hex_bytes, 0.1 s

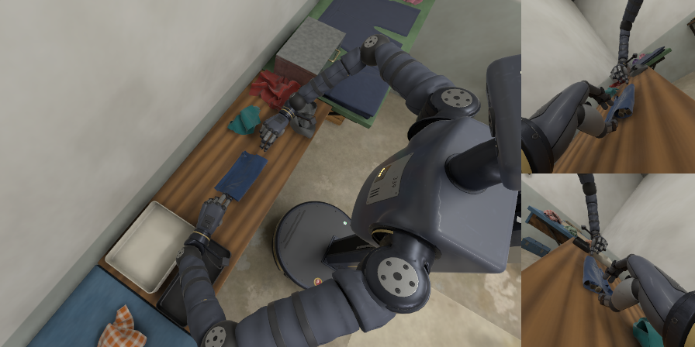R 79 830 458, -42 75 -51, -46 -67 -58, 29, tips 15 25 124, 24 69 125, 7 69 125, -10 40 66, -21 39 59. L -70 824 214, 27 73 62, -29 68 -68, 29, tips 15 -25 124, 24 -69 126, 6 -69 125, -10 -40 66, -22 -39 59. Base. Camera 876, 6 92 38, 100 -7 0

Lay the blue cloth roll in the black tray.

81381583D7D98297D2B2E80080080080080080080080080080080080080080080080C7D782A83581080BB20800800800800800800800800800800800800800800800800800800
